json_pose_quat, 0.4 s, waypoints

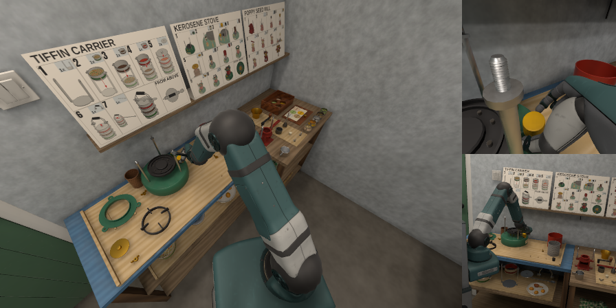R 613 338 106, 13 62 -78, 98 -21 0, 29, tips 14 16 124, 15 75 125, 7 44 66. Base. Camera 17 161 773, 65 -10 -75, -15 -99 0
{"arm": {"position": [0.613, 0.338, 0.106], "rotation": [0.212, -0.732, -0.594, -0.259], "gripper": 0.029, "thumb": [0.014, 0.016, 0.124], "index": [0.015, 0.075, 0.125], "middle": [0.007, 0.044, 0.066]}, "base": [0.000, 0.000, 0.000]}

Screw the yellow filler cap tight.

{"arm": {"position": [0.613, 0.338, 0.107], "rotation": [0.213, -0.731, -0.594, -0.259], "thumb": [0.015, 0.016, 0.124], "index": [0.015, 0.077, 0.125], "middle": [0.007, 0.044, 0.074]}}
